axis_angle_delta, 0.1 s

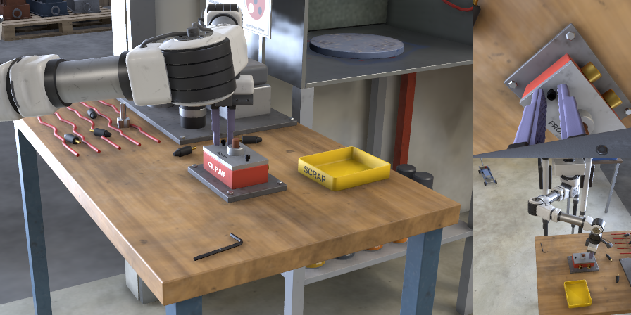R 707 73 73, 1 0 -100, 89 -45 1, 15. Base. Camera 111 -1075 528, 45 82 -36, 88 -48 1

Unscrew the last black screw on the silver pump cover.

position: 0.1 0.0 0.0; rotation: 0.02 0.00 -1.00 31.5
